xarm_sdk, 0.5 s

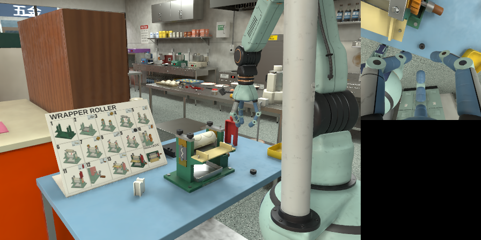R 324 -148 209, -1 -1 -100, -14 -99 1, 37, tips 0 -26 146, 23 14 147, -23 13 146. Base. Camera -285 672 501, 74 -61 -27, -64 -77 0
arm.set_servo_cartesian([323.5, -147.9, 208.6, 179.6, 0.2, -7.8])
arm.set_gripper_position(224)
arm.move_thumb(0.0, -26.4, 146.1)
arm.move_index(23.4, 13.8, 146.6)
arm.move_middle(-23.0, 13.1, 146.4)
base.move(0.0, 0.0, 0.0)

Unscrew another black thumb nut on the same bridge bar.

arm.set_servo_cartesian([419.1, -96.7, 244.6, 179.7, 0.3, -63.4])
arm.move_thumb(0.0, -25.9, 146.1)
arm.move_index(23.1, 13.3, 146.5)
arm.move_middle(-22.9, 13.7, 146.3)
base.move(-0.1, 0.1, 0.0)
